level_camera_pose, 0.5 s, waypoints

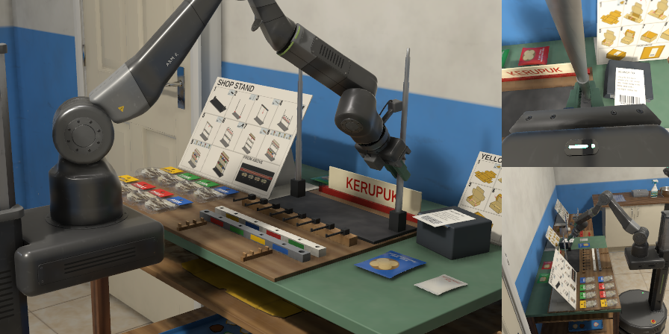R 342 464 1690, 55 71 44, 63 0 -78, 15. Base. Camera 617, 0 26 97, 100 -1 0
R586616672555571544563500422015 B500500500

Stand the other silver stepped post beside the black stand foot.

R585618672555571544563500422000
